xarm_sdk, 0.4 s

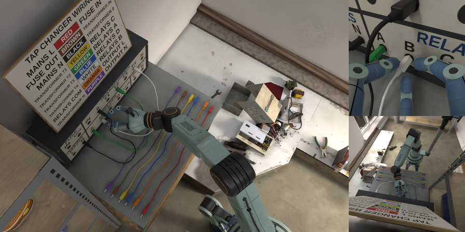R 693 -63 60, 84 43 -34, 25 -85 -47, 25, tips 0 -21 147, 17 10 146, -18 10 147. Base. Camera 298 244 1246, 16 -36 -92, -84 -54 7
arm.set_servo_cartesian([692.6, -62.9, 60.2, -125.9, -54.9, -32.1])
arm.set_gripper_position(147)
arm.move_thumb(0.0, -20.7, 146.6)
arm.move_index(17.0, 9.6, 146.1)
arm.move_middle(-18.3, 9.7, 146.6)
base.move(0.0, 0.0, 0.0)

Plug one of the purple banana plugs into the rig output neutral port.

arm.set_servo_cartesian([663.8, -91.7, 107.1, -126.0, -54.9, -32.0])
arm.set_gripper_position(153)
arm.move_thumb(0.0, -21.1, 146.7)
arm.move_index(18.1, 10.0, 145.8)
arm.move_middle(-17.9, 10.0, 146.7)
base.move(-0.1, 0.0, 0.0)
